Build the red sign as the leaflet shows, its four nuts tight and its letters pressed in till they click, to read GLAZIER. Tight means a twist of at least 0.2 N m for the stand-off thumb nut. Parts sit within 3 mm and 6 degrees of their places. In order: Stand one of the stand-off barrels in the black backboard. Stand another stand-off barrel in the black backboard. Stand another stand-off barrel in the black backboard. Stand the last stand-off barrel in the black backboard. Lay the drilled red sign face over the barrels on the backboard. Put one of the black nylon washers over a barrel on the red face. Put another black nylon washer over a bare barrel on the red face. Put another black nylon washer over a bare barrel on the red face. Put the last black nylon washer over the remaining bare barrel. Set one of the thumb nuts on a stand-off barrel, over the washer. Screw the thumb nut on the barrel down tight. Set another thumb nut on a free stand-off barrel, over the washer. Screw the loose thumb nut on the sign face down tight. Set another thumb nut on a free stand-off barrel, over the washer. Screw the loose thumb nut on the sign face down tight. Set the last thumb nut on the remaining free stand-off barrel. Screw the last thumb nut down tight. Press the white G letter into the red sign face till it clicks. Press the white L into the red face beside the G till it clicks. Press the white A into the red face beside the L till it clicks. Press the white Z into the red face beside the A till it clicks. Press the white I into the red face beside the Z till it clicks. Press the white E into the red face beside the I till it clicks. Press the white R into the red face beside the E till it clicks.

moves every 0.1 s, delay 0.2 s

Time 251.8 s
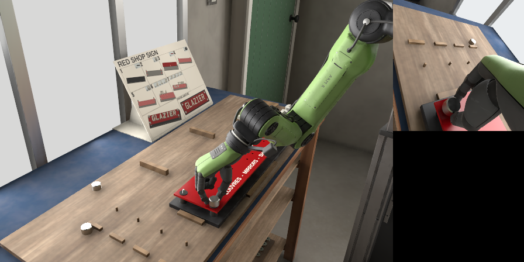C527 R511629413500600500401500483005t511532624i517560625m507544572r490542564e574612472

Rt503494500i499508500
Rt500496500i502506500
Rt494499500i508502500
Rt488503500i513496500
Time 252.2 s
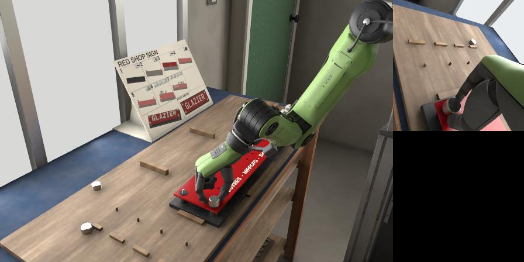C527 R511629413500600500401500483014t514526624i515566625m507544572r490542564e574612472

Rt487507500i513493500
Rt492508500i507492500
Rt500510500i499491499
Rt507512499i494488497
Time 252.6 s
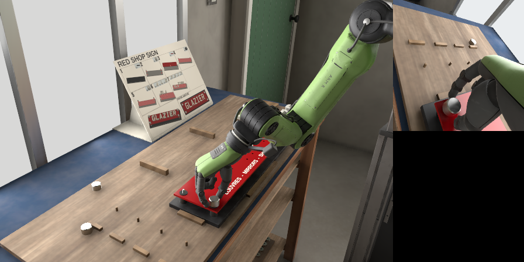C527 R511629413500600500401500483009t501530624i530562625m507544572r490542564e574612472

Rt510512498i493487496
Rt509505499i494490497
Rt509504500i495491497
Rt510504499i495491496
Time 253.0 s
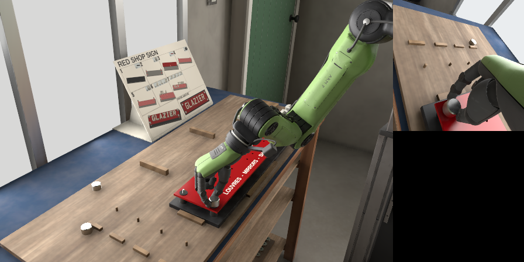C527 R511629413500600500401500483000t504539624i528558625m507544572r490542564e574612472

Rt510505498i495491496
Rt510506497i494491496
Rt510507497i494490496
Rt510509497
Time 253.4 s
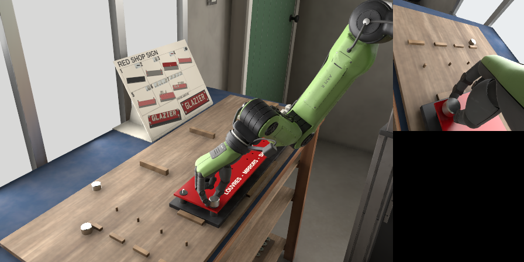C527 R511629413500600500401500483002t507535624i524560625m507544572r490542564e574612472

Rt510510497i497490497
hold
Rt504496500i498504500
Rt503493500i499508500
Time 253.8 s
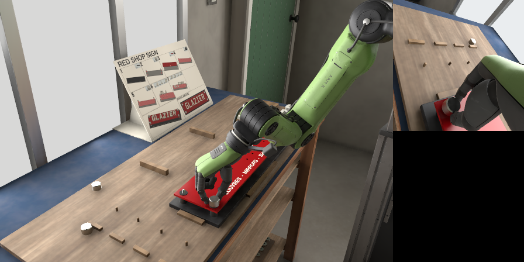C527 R511629413500600500401500483005t512532624i516560625m507544572r490542564e574612472

Rt502494500i500508500
R500500499t496497500i505504500
Rt490502500i511499500
Rt486506500i513494500
